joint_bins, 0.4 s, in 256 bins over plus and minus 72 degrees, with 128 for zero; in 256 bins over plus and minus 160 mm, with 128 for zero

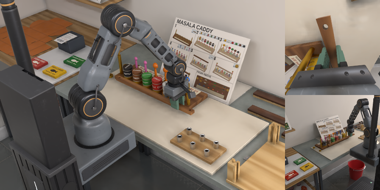R joints 16 25 121 0 34 75, 430 -107 72, 1 -1 -100, -100 1 -1, 23. Torso joints 504. Base. Camera -656 -1101 1096, 56 62 -55, 70 -71 -9

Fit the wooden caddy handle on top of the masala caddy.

122 113 118 128 154 134 0 128 128 128 128
